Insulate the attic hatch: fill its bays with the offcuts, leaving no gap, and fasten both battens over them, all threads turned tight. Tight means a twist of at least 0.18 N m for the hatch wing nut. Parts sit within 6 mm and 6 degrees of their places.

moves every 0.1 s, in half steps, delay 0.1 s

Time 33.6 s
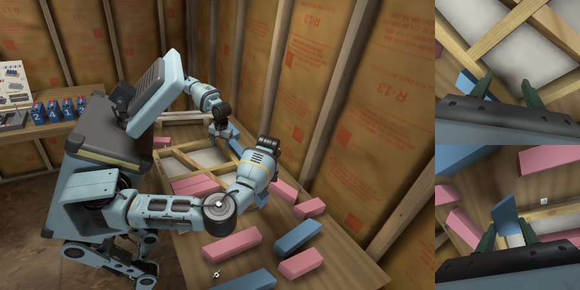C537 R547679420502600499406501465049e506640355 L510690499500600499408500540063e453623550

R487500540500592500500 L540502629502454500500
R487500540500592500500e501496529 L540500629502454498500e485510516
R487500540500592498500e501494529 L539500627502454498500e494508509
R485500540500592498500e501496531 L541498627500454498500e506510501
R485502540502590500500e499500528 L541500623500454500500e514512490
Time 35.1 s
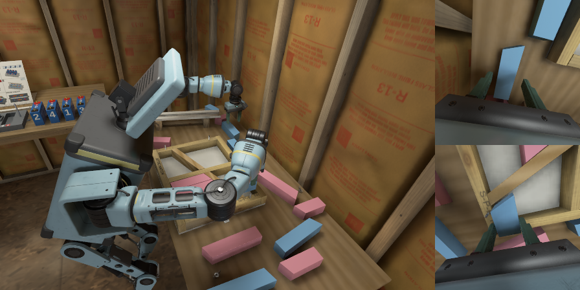C537 R540686439502600499457501590049e506643370 L531690564501600499408500460063e455631552

R502512498 L500532498
R502520498 L498548498
R500524500 L498556500
R500532500 L500548500e504514499
R502534498 L500532500
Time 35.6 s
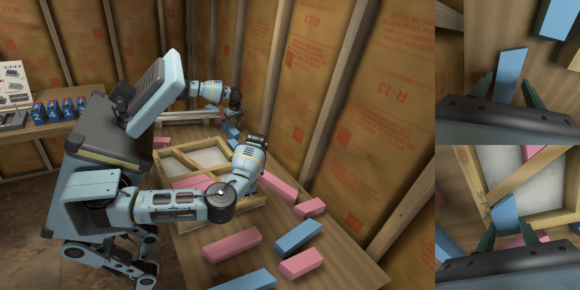C537 R540690439502600500457500590049e507645369 L531701563500600499408500460063e455636552

R503534494 L500514500
R506532491
R506524491
R505514495 L500500500
R502506498
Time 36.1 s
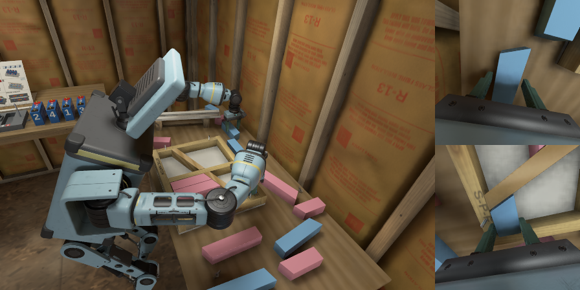C537 R542698437502600500457500590049e507650368 L531704563501600499408500460063e455637552

hold
R500500500500500500514 L500500500500500500484
hold
hold
hold
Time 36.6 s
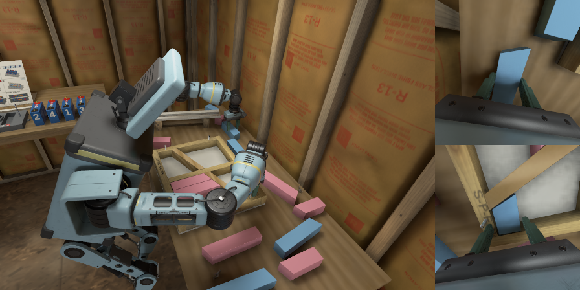C537 R542699437502600500457500590063e507650368 L531704563501600499408500460049e455637552

L500498500
R500492500 L500488500
R500482500 L500474500
R500468500e500476500 L500450500
R500460500 L500430500
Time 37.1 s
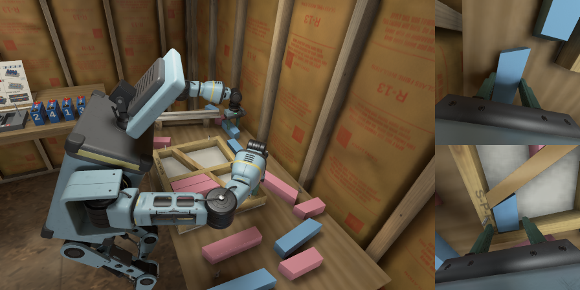C537 R542696437502600500457500590063e507649368 L531700563500600499408500460049e455636552

R500462500 L500420498
R498478500 L500424498
R500488500 L500442500
L500464500
L500484500
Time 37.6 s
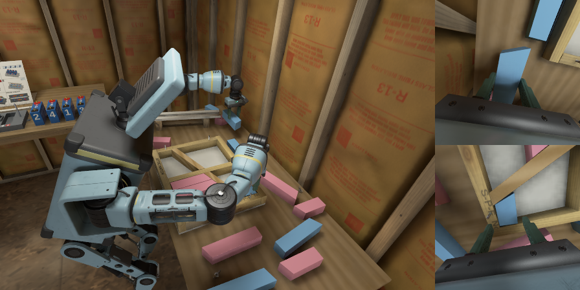C537 R542689437502600500457501590063e507644368 L531682563501600499408500460049e454628551

hold
hold
R497500491 L496500489500506500500
R491500482 L490500474500514500500
R484500465 L482500452500526500500e479486515
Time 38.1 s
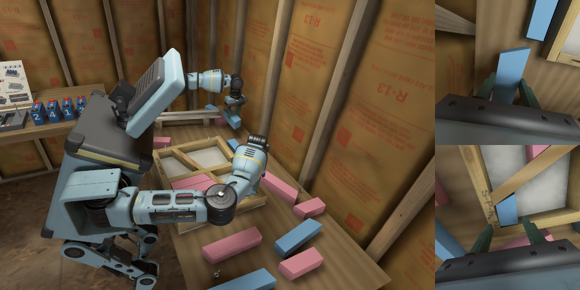C537 R541689436502600500457501590063e507644367 L530681562501600499407500463049e454627551

R475500447 L474500430500538500500
R468500427 L464500406500552500500
R462500416 L458498389500562500500
R457500409e480500403 L456498381500566502500e483488507
R455500407e472498402 L454500378500566502500e490486500
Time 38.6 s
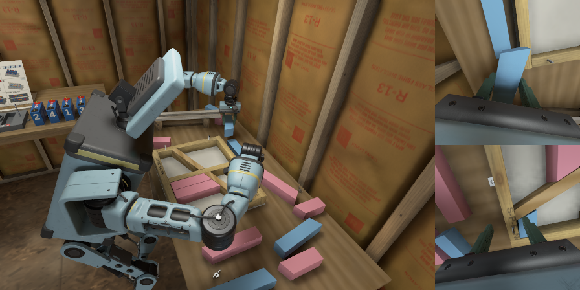C537 R534689421502600500457501590063e505646349 L523681542501600500400501501049e446624556

R455500407e468500405 L454500378498566502500e501488496
R455500407500498502500 L454500378498568502500e510488490
R455500407 L455500376498568500500e519488483
R457500407 L455500376498568500500e529488475
R457502407 L455500385500564502500
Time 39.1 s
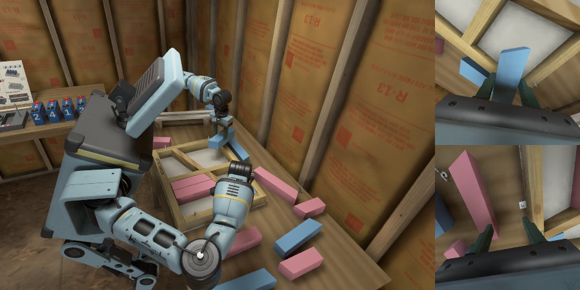C537 R521690393502600501457500590063e495646322 L509681505501600500424501565049e447621554

R459500412 L459500395500558502500
R464498425498498500500 L468510415498546502500
R472500442 L478522439498534500500
R482500462 L489528468500518500500
R490500476500500502500 L496528489500506500500e510502492
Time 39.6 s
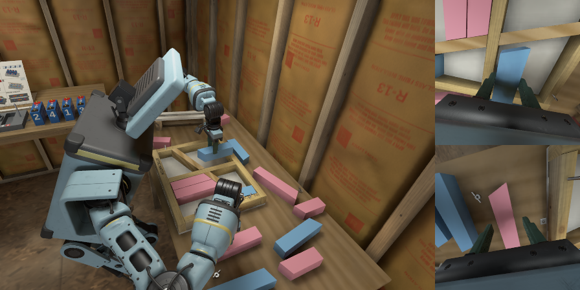C537 R511690373502600500456501590063e480646303 L500684483500600500459500591049e456620547

R496500489 L500518498e502504500
L500506500e500500500
hold
hold
R500518500 L500506502
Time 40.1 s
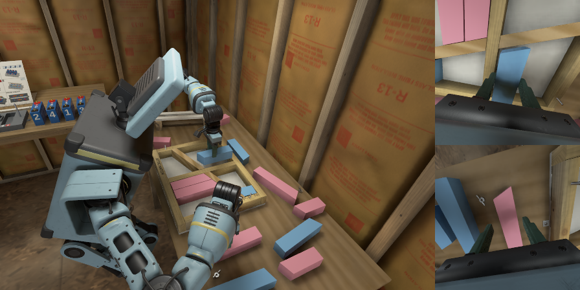C537 R511690371501600500456501590063e477646301 L499687482500600500460500592049e457620546

R500534500 L500512502
R500548500 L500520502
R500554500 L500524502
R500546500 L500532500
R500530500 L500536498
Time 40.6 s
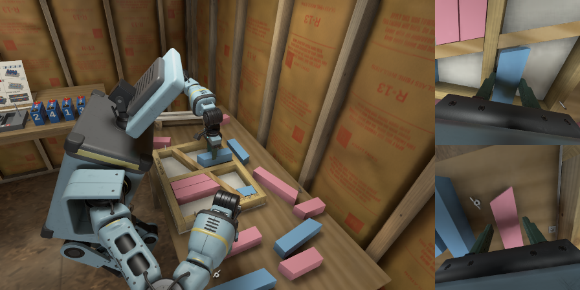C537 R511700371501600500456501590063e477650301 L499691482500600500460500592049e457622546

R500516500 L503534494
L505530493
L505522493
L503516492
hold
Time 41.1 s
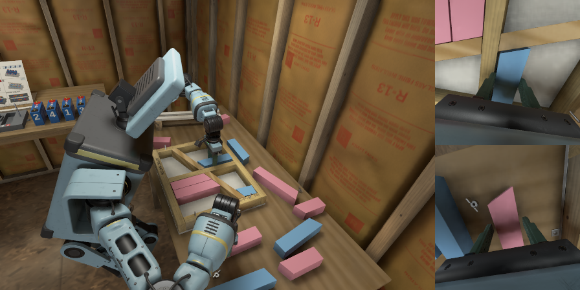C537 R511704371501600500456500590063e477651301 L500700481500600500460500592049e460626545

hold
R500500500500500500484 L502502500500500500514
hold
hold
hold
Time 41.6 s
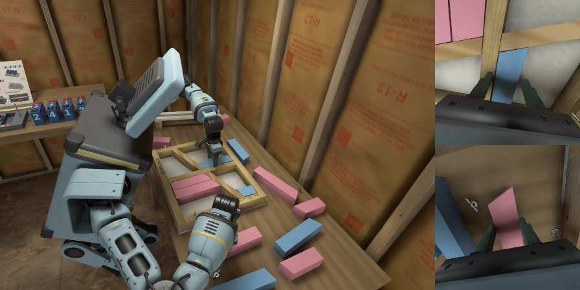C537 R511704371501600500456501590049e476651301 L500700481500600500460500592062e461627545

R500494500 L500496500
R500484500 L500488500
R500462500 L500476500
R500438500e504474501 L500462500
R500424500e506466503 L500460500e494476497
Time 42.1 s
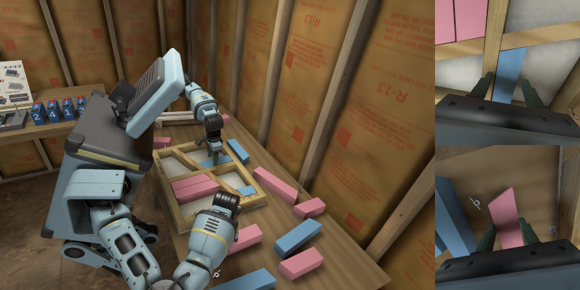C537 R511698371501600500456501590049e477650301 L500696481500600500460500592063e460626545

R500420500 L500470500
R500430502 L500482498
R500454500 L500494500
R500476500
R500492500
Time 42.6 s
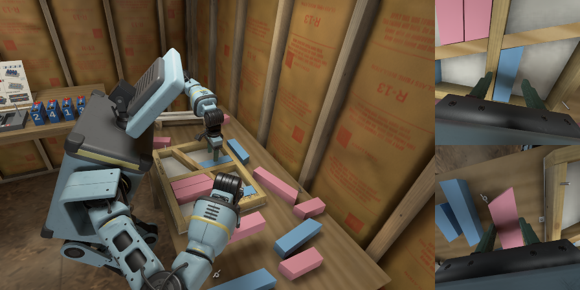C537 R510681371502600500456501590049e478643302 L500691481500600500460500592063e459622545

hold
R500500500
hold
B503498505
B510493518
B519487536
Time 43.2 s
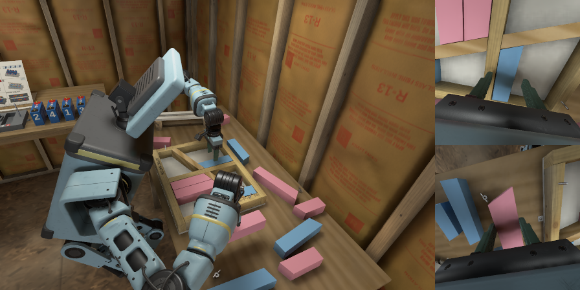C537 R511680372502600499455501589049e479643302 L500690481500600500459500591063e459622545

B527482551
B531480559
B530480558
B525483548
B517489533
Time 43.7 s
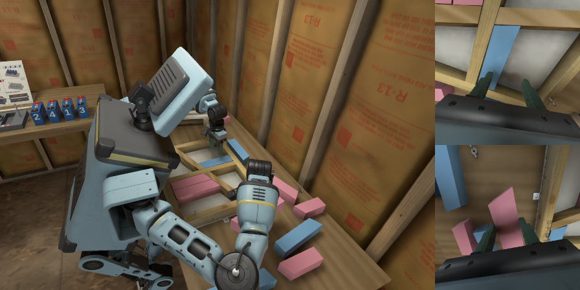C537 R537681389501600500438501579049e515643313 L504691494500600500442500582063e451622548

B507496514
hold
hold
hold
hold
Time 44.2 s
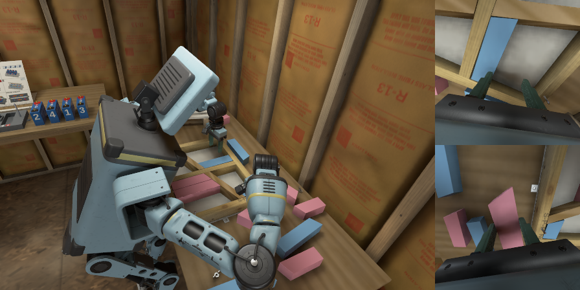C537 R540680393502600500435501576049e526643318 L504690497500600500439500579063e448622549

hold
hold
hold
R498500505500490500500 L502500501500496500500
R495500515500478500500 L508500501500492500500
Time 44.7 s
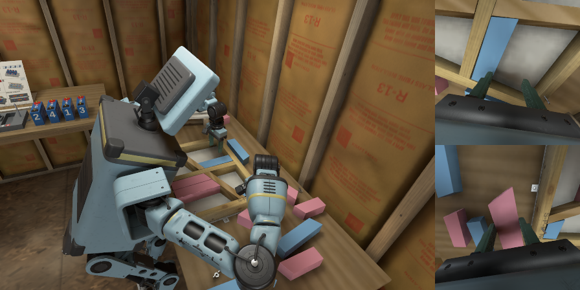C537 R541680393502600500435501576049e526643318 L504691497500600500439500579063e448622549

R489498530500458500500 L514500504500486500500
R482498540500440500500 L519500506500480500500
R476500549500424500500 L526500510500472500500
R475500552500416500500 L532500512500464500500
R472500553500412500500e525496553 L540500513500456500500
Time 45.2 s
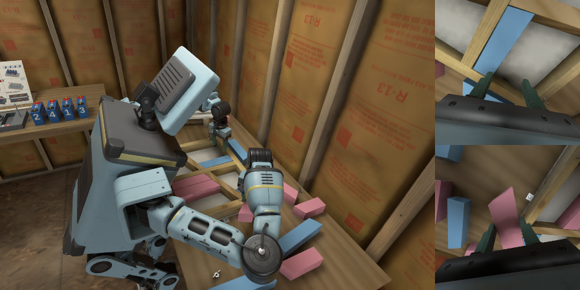C537 R536680403502600500405502533049e531644326 L510690499500600500425500566063e451622548

R468500552500412500500e522494549 L545502516500450500500
R464498547502412501500 L548500515500446500500
R462500542502410501500 L548500515500446500500e525494478
R460500541500410500500 L548500515501446498500
R458500540500412500500 L548498515501446498500
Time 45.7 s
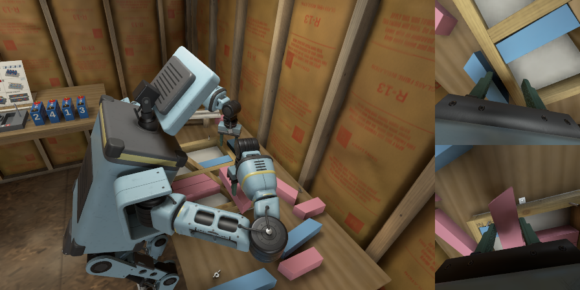C537 R527680415502600500413501451049e537644339 L522691503500600500403500523063e457622543

R455500537500412500500e511484544 L547500517500448500500
R452500534500410500500e509474539 L548502515500450500500
R449498530502410501500e506484544 L543500512501454498500
R447500527502412501500e506498544 L535500511501460498500
R446500524500414500500 L528498510500468500500
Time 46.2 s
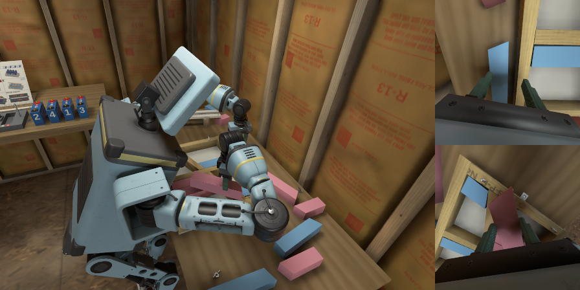C537 R514680424502600500478500402049e540641352 L534690506500600500403500476063e464623537

R445502521500416500500 L523500508500476500500
R453510516500430500500 L515500505501484498500
R466520511500450500500 L508500501501490498500
R482528505500472500500 L504500500
R493530501499488502500
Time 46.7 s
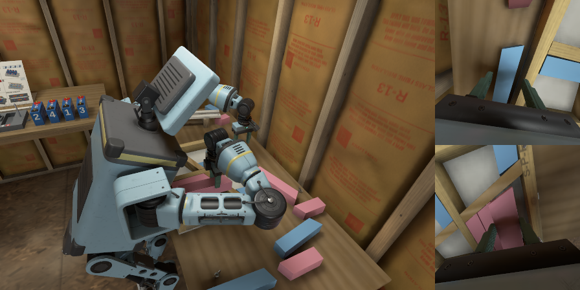C537 R503683429503600500538499407049e541643363 L539690508500600500409500459063e467624534

R498518499
hold
R500500500
hold
R500502500 L500502500
R502508501 L500516500
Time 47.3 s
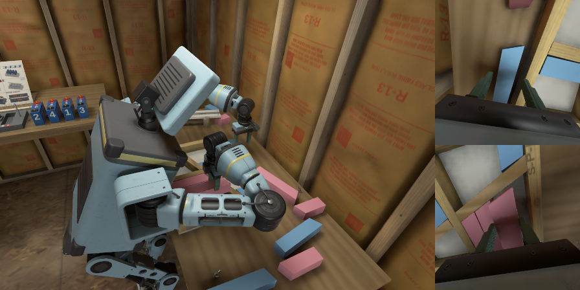C537 R502687429502600500542499409049e541646364 L539690508501600500409500459063e467624534

R504516502 L498532499
R504522502503500499500 L498548499
R500524500 L500554500e510520498
R500530500 L500546500
R499534502 L501530498
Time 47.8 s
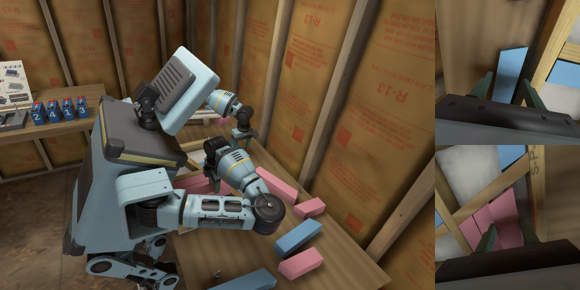C537 R502692429502600501543500410049e541649363 L539701508500600500409500459063e468628534

R496534505 L500516500
R494530508
R494522508
R495514506
R498506504
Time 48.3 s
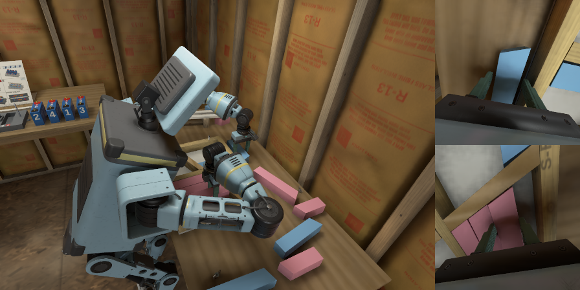C537 R501699431502600501543500410049e541654364 L539704507501600500409500459063e469630534

hold
hold
R500500500500500500514 L500500500499500502484
hold
L500500500500500500500
hold
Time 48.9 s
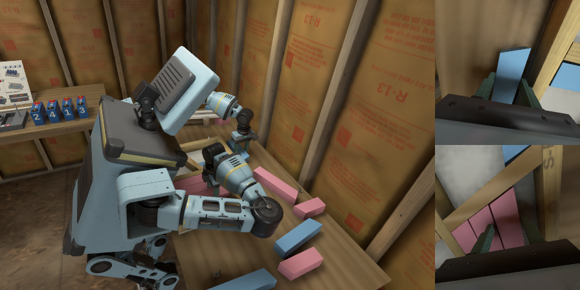C537 R501700431502600501542500409060e540655365 L539704508500600499409500459051e469630534

R495500496502500501500 L500494500
R484498491505500502500e499496487 L500484500
R475498487509500504500 L500462500
R470500484513500506500 L500438500
R471504487515500507500 L500424500
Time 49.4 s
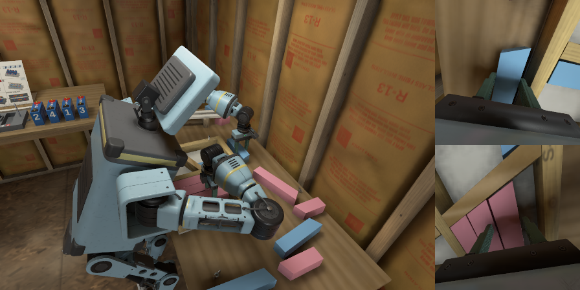C537 R498700429500600505543504410063e540654362 L539700508500600500409500459049e468628534

R478506495518500508500 L501420498
R488506501514500508500 L500432500
R492502508506500505500 L500454500e497474492
R494500513502500501500 L500476500
R494500513
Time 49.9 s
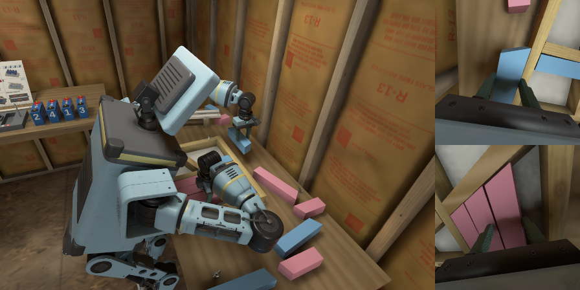C537 R493701428494598517542518411063e539659355 L539682507500600500409500459049e466620533

R496500509
hold
R500500500500500500500
R502498495498500499500 L499500502
R504492491495500498500
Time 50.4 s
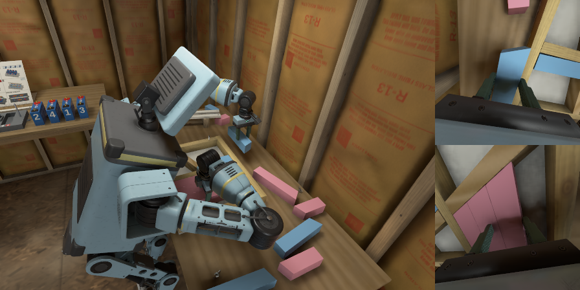C537 R492701430494598517542518411063e540659358 L539681507500600500409500459049e466619533

R503486493493500497500
R502474495489500495500
R502460495484500493500
R502458496482500492500
R502468496485500493500
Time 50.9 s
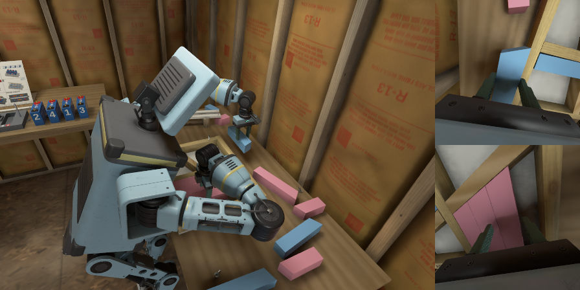C537 R493695428499600508542508410063e541653363 L539681507500600500409500459049e466619533

R502482496
R501492498498500499500
hold
hold
hold
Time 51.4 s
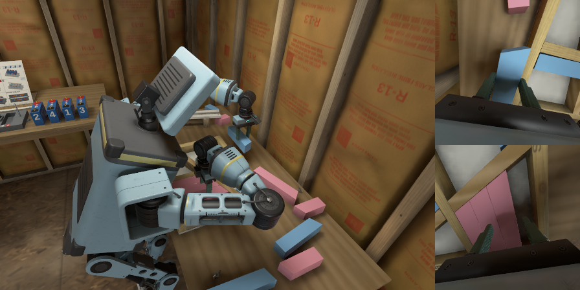C537 R493690427502600501542500409063e541648367 L539681507500600500409500459049e466619533

R507502503500510500500 L498500499500502500500
R516502503500522500500 L495500498500506500500
R531500505500542500500 L486500496500512500500
R542500508500560500500e499490478 L481498494500518500500
R555500509500574500500 L474498490500524500500
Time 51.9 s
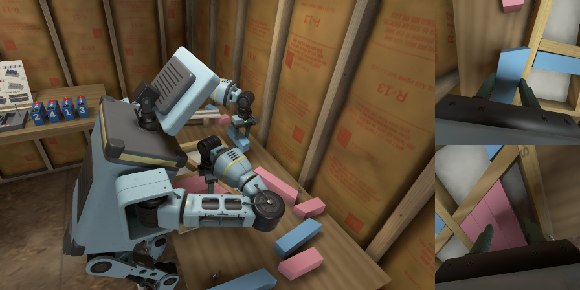C537 R498691428502600501520500402063e541649366 L537681507500600500406500465049e465619534

R561500510500584500500 L467500490500530500500
R563500511500588500500 L459502488500536500500
R565500511500590500500 L454500486500542500500
R565500511500590500500 L448500484500548500500
R563500511500588500500e500492489 L446500483499550502500
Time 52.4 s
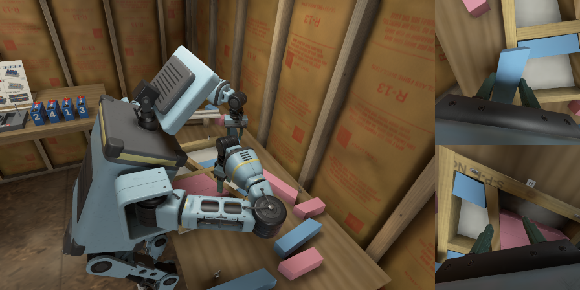C537 R513690431502600500451501413063e541648360 L528681504501600500400501494049e459618540

R563500511500588500500 L445498482501550503500e472492518
R565498511500588500500 L445498482502550501500
R565498511501588498500 L445498482500552500500
R563502511500590500500 L445502482499552502500
R563500511500590500500 L445500482499550502500
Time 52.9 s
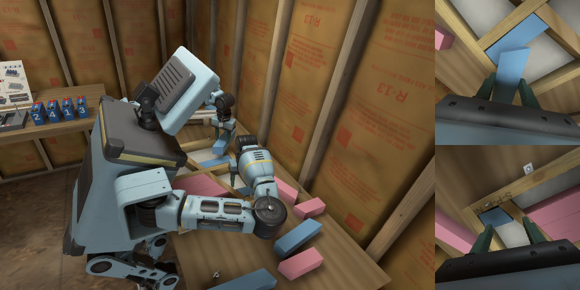C537 R530690434502600500402502479063e541646358 L513680499501600501409500541049e451617546

R565500511500588500500 L445498482500550500500
R563500511499588497500e501492513 L446498483500548500500e474498515
R563500511499588497500e502490514 L448500484499546502500e476496514
R565498511500590500500e501494513 L454500486499542502500
R564500513502590501500e501498518 L460502487500536500500
